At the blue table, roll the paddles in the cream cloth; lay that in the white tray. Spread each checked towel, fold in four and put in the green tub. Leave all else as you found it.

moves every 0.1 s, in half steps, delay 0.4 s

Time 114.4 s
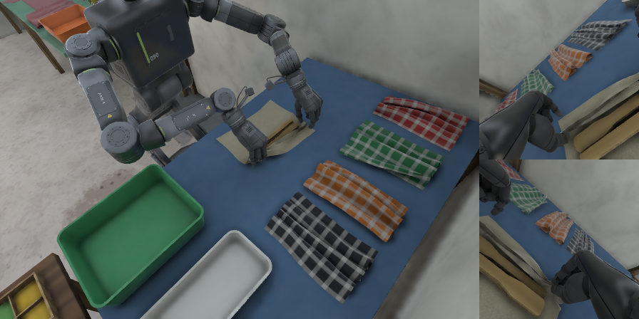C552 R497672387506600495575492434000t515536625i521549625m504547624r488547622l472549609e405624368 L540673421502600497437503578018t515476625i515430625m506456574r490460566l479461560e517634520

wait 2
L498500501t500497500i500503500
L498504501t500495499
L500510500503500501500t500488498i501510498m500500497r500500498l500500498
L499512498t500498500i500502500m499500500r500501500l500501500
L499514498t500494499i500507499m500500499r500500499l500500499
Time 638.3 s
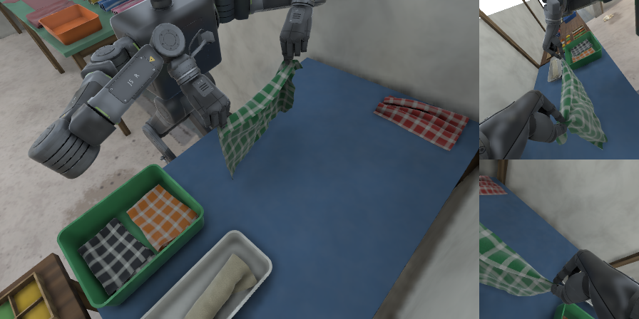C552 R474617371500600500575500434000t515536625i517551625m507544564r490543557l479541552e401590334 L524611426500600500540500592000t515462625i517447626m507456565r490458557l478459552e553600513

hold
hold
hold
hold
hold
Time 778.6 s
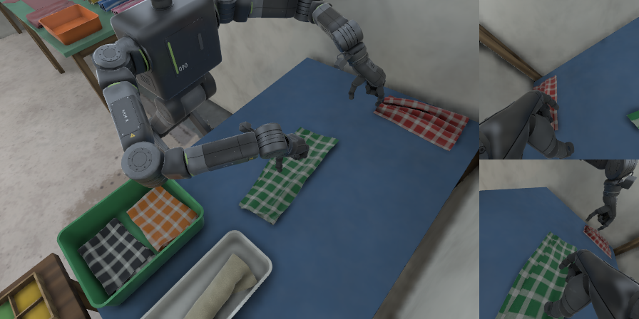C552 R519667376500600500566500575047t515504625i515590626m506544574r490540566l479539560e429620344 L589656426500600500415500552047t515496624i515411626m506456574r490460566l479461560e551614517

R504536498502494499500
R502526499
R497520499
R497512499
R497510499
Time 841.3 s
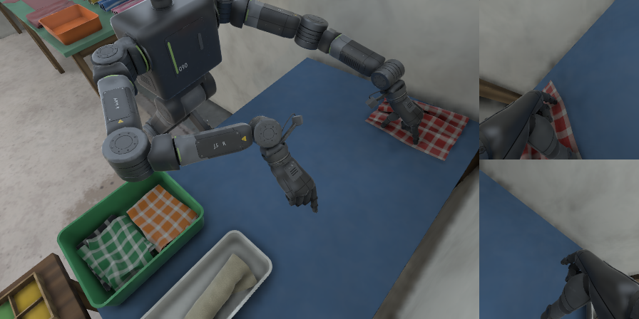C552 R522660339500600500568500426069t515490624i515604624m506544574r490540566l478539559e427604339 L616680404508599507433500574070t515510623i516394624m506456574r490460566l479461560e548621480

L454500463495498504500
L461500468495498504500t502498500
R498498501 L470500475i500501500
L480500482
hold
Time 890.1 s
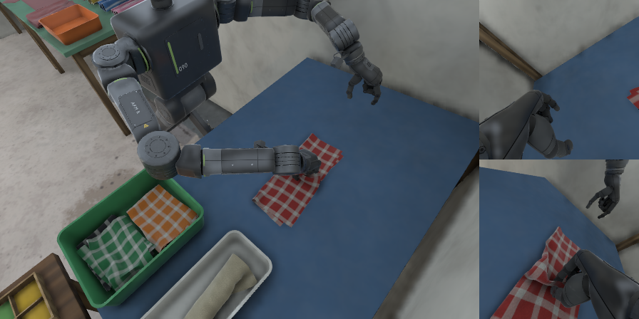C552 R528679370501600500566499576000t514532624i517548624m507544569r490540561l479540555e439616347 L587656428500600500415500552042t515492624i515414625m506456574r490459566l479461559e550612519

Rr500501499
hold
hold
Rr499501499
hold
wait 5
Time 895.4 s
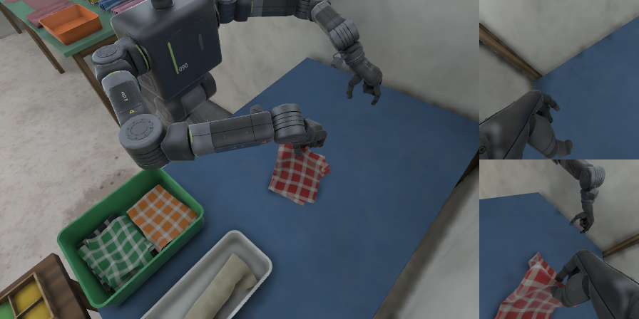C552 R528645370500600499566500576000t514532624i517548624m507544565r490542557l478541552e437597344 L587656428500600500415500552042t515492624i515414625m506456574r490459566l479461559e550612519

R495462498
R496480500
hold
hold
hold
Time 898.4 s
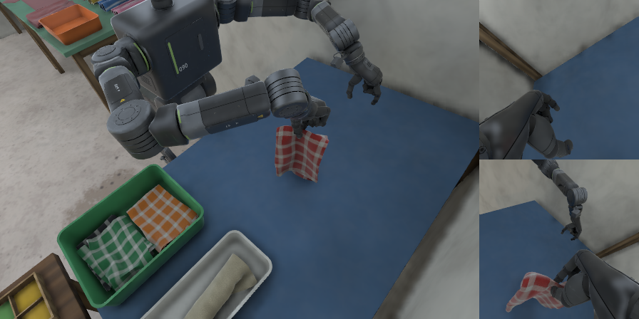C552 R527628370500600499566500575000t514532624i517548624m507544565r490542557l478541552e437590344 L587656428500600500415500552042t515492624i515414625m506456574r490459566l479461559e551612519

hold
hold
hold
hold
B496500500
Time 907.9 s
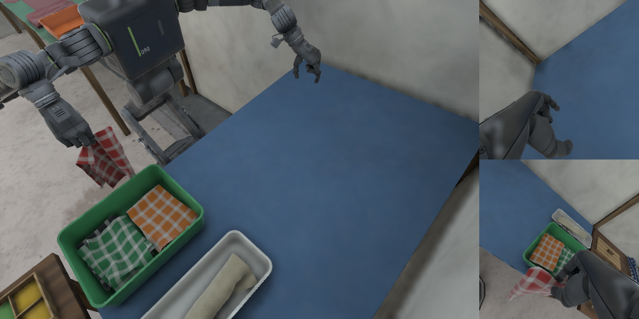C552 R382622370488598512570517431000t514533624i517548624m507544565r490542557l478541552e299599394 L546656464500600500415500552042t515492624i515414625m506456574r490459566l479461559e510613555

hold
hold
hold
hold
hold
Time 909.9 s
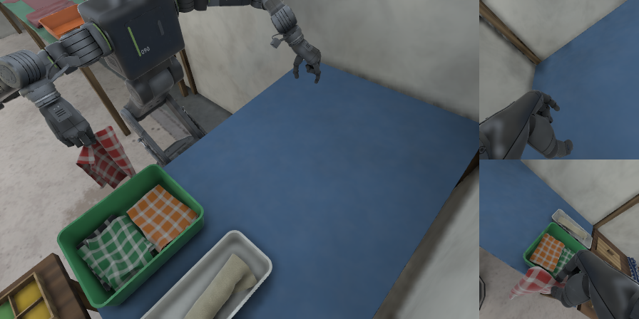C552 R383622370488598512570517431000t514533624i517548624m507544565r490542557l478541552e300599394 L546656464500600500415500552042t515492624i515414625m506456574r490459566l479461559e510613555

hold
hold
hold
R502500499e495486504 Le497490499
R508506494500498500500
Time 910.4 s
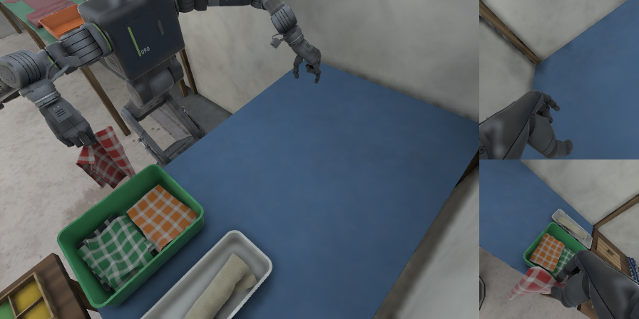C552 R383622370488598512570517431000t514533624i517548624m507544565r490542557l478541552e300599394 L546656464500600500415500552042t515492624i515414625m506456574r490459566l479461559e510613555

R518514486500496500500
R531522476503496501500
R540522466503498501500
R547522461503500503500
R550524458502500504500
R553528454
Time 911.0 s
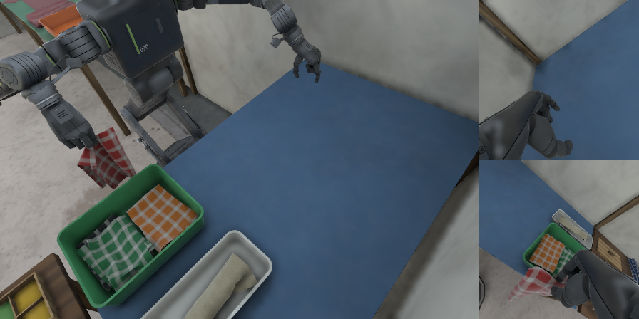C552 R385624368487598512571518432000t514533624i517548624m507544565r490542557l478541552e301596393 L546656464500600500415500552042t515492624i515414625m506456574r490459566l479461559e510612555

R553534454
R554542454
R556548453
R558558452e556492468
R557564450
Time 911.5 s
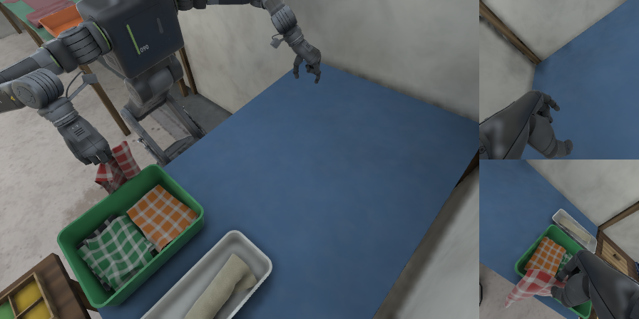C552 R396631358485598514571521433000t514533624i517548624m507544565r490542557l478541552e312593384 L546656464500600500415500552042t515492624i515414625m506456574r490459566l479461559e510612555

R557566450
R558572452
R556574453
R553572454
R550568458
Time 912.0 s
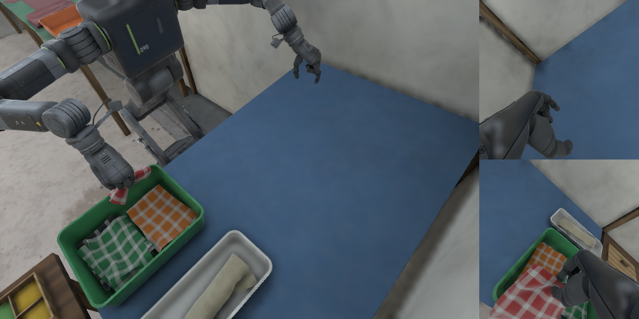C552 R410644346485598515571521433000t514533624i517548624m507544565r490542557l478541552e326592376 L546656464500600500415500552042t515492624i515414625m506456574r490459566l479461559e510612555

R545560462
R539552469
R532542474
R526530479
R519520483
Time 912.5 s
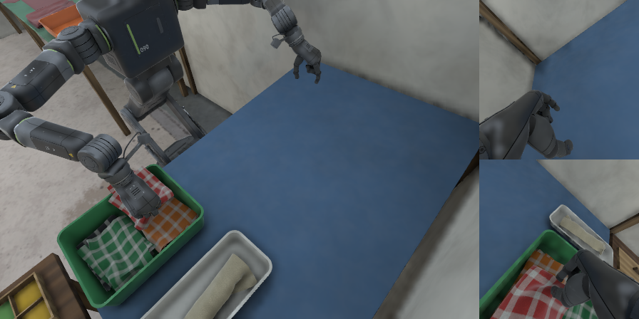C552 R423663334485598515571521433000t514533624i517548624m507544565r490542557l478541552e342597371 L546656464500600500415500552042t515492624i515414625m506456574r490459566l479461559e510612555

R510510492
R504504498500500500500
hold
hold
hold
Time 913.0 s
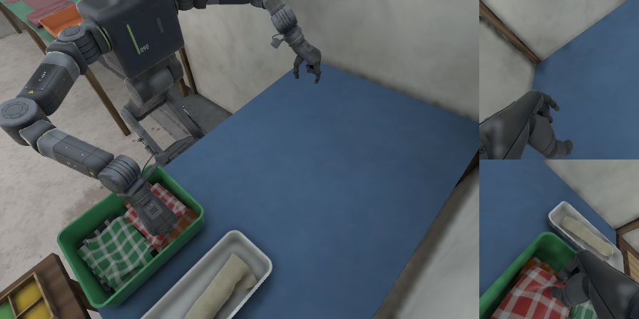C552 R430672328485598514571521433000t514533624i517548624m507544565r490542557l478541552e351601370 L546656464500600500415500552042t515492624i515414625m506456574r490459566l479461559e510612555

hold
R498496501
hold
hold
R498496501
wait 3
R500498500496500495500
R504500498490500491500
R503502497488500486500e481498501
R503502497488500486500
R502500499
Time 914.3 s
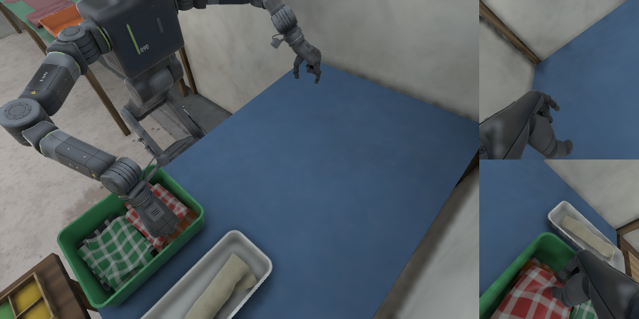C552 R430672328485598514571521433000t514533624i517548624m507544565r490542557l478541552e351601371 L546656464500600500415500552042t515492624i515414625m506456574r490459566l479461559e510612555

hold
hold
hold
R498496501499500498500t502507498i501495498r500500501
Rt501498499i499508501m500500504r500499504l501499502
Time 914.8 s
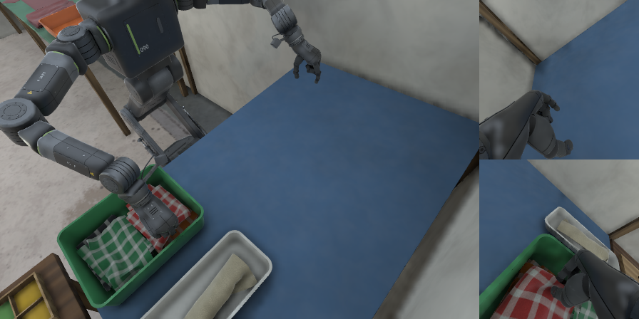C552 R432673326494600506572509432000t514533624i517548624m507544565r490542557l478541552e348601371 L546656464500600500415500552042t515492624i515414625m506456574r490459566l479461559e510612555

R499496503497500497500t501489500i498523502m500500506l501498505
R499498503496500495500t501486500i498524501m500500506r500499506
R497498503496500495500i499519500m500500502r500499505
R497498503496500495500m500500502r500499503l500500502
R497496503496500495500m500500502r500500502l500500502
R497496503496502495500m500500503r500500501
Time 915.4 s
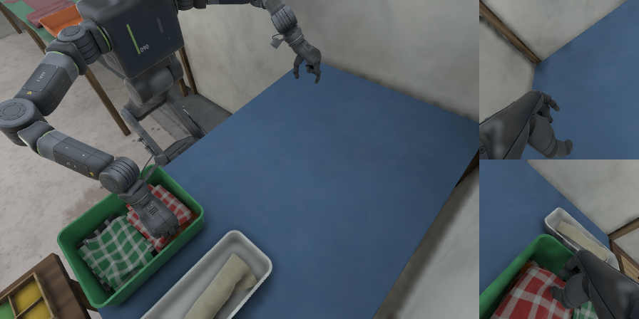C552 R432672327495600505573507432011t515527624i516562626m507544570r490541561l479539556e346601371 L546656464500600500415500552042t515492624i515414625m506456574r490459566l479461559e510612555

R496494502497500497500
R499492503497500497500
R500488500
R501484502
R499482503
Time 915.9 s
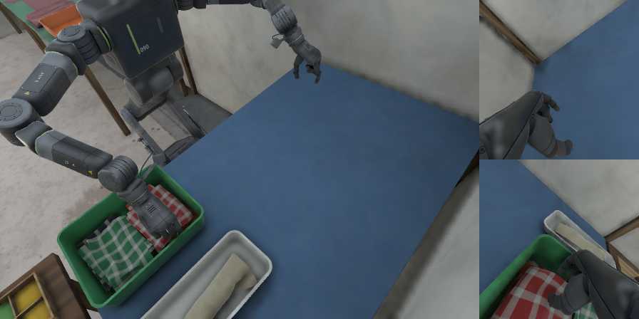C552 R431672327499600501572502431026t515519624i515575626m507544574r490540566l479539559e344601371 L546656464500600500415500552042t515492624i515414625m506456574r490459566l479461559e510612555

R500480504
R500476504
R500470504
R499466509
R501464513
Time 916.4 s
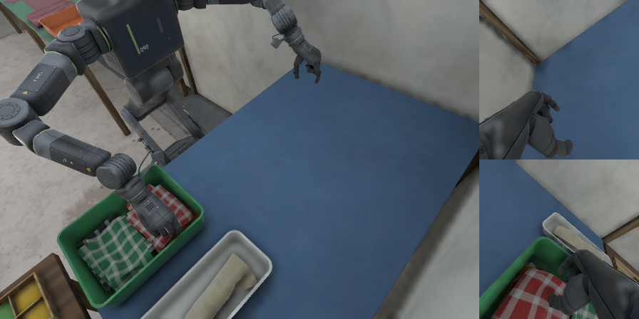C552 R432670327500600501572500431026t515519624i515576626m507544574r490540566l479539559e343600372 L546656464500600500415500552042t515492624i515414625m506456574r490459566l479461559e510612555

R504466516
R505470513
R502482510
hold
hold
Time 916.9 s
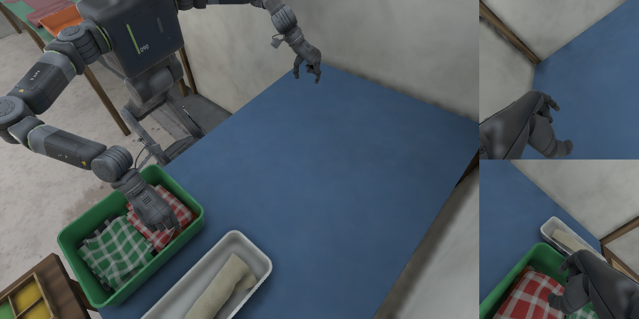C552 R432663328500600500573500431026t515519624i515576626m507544574r490540566l479539559e341598372 L546656464500600500415500552042t515492624i515414625m506456574r490459566l479461559e510612555

hold
R500486506t500494501i500505500
R499472513499498498500t500488501i500511500
R499450524499496498500t500484500i500515500
R498440531500496500500t500483500i500517500e488478503
R500436537500496500500t500483499i500514500e488476503
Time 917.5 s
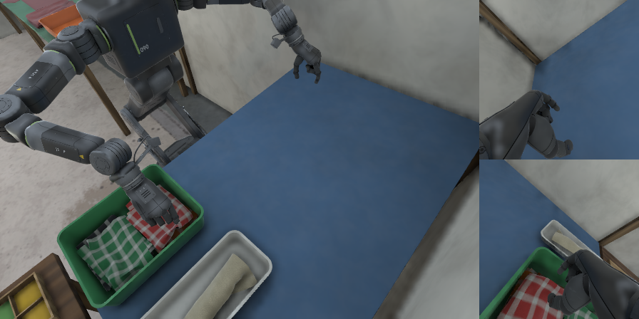C552 R432660330500600501572501431026t515518624i515576626m507544574r490540566l479539559e341598372 L546656464500600500415500552042t515492624i515414625m506456574r490459566l479461559e510612555

R500444541t500488499i500511499
R498456546500498500500i500506499
R498462553
R497470562
R499472572
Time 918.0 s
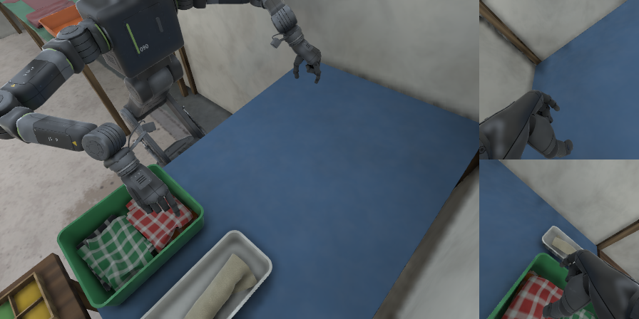C552 R433648336501600500574500433064t515493624i515600625m507544574r490540566l479539559e337593373 L546656464500600500415500552042t515492624i515414625m506456574r490459566l479461559e510612555

R499472581
R498474583
R498476585
R499476587
R499478582e510482498
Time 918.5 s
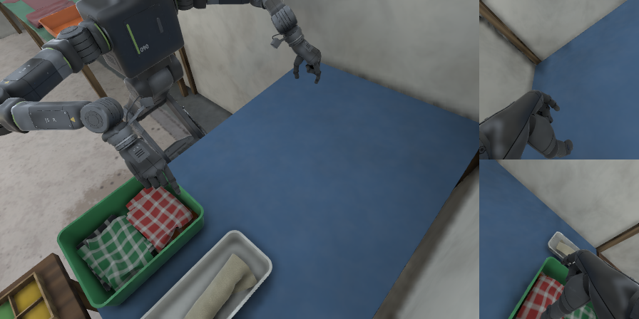C552 R433640350501600500575499433069t515490624i515604624m507544574r490540566l479539559e335592373 L546656464500600500415500552042t515492624i515414625m506456574r490459566l479461559e510612555

R498480579
R498484568
R498488557
R498490542
R499494529
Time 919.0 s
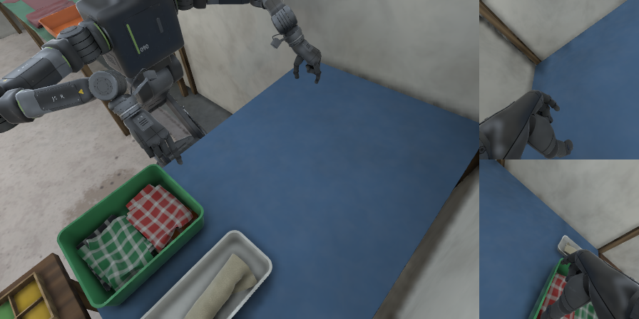C552 R433635370501600500575499433069t515490624i515604624m507544574r490540566l479539559e336589373 L546656464500600500415500552042t515492624i515414625m506456574r490459566l479461559e510612555

hold
R498498505
hold
hold
hold
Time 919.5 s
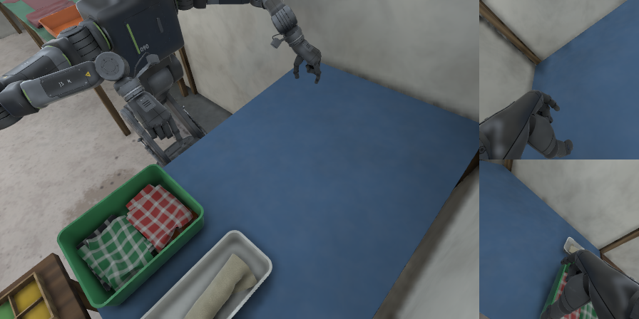C552 R433633382501600500575500433069t515490624i515604624m507544574r490540566l479539559e338588373 L546656464500600500415500552042t515492624i515414625m506456574r490459566l479461559e510612555

hold
hold
hold
hold
hold
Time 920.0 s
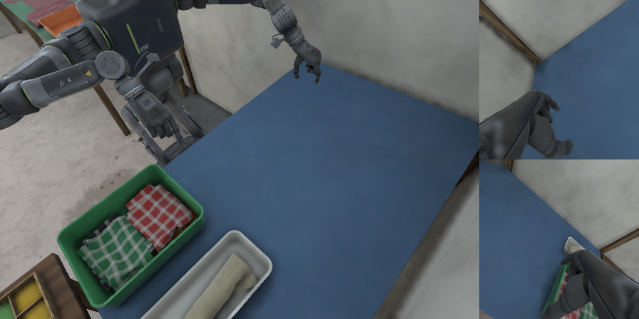C552 R433633382500600500575500434069t515490624i515604624m507544574r490540566l479539559e338588373 L546656464500600500415500552042t515492624i515414625m506456574r490459566l479461559e510612555

hold
hold
hold
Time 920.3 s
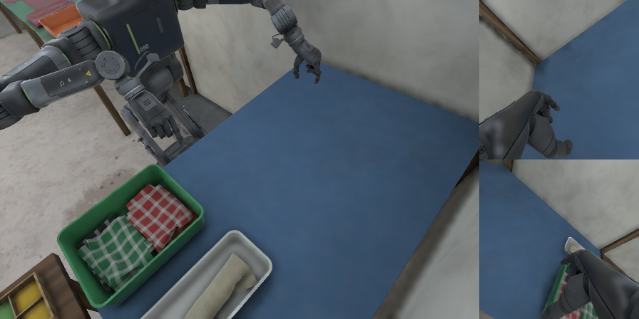C552 R433633382500600500575500434069t515490624i515604624m507544574r490540566l479539559e338588373 L546656464500600500415500552042t515492624i515414625m506456574r490459566l479461559e510612555

hold
hold
hold
hold
hold
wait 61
done
